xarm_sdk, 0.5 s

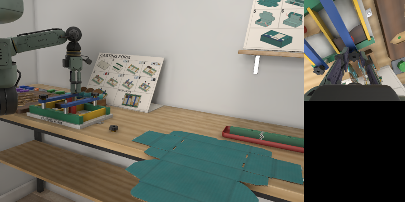R 660 103 956, 0 0 -100, 45 89 0, 31. Base. Camera -207 -740 1173, 87 44 -22, 46 -89 6
arm.set_servo_cartesian([660.1, 102.6, 956.5, 180.0, 0.0, 153.4])
arm.set_gripper_position(219)
base.move(0.0, 0.0, 0.0)

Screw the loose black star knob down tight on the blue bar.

arm.set_servo_cartesian([660.2, 102.7, 956.5, 180.0, 0.0, 156.8])
arm.set_gripper_position(298)
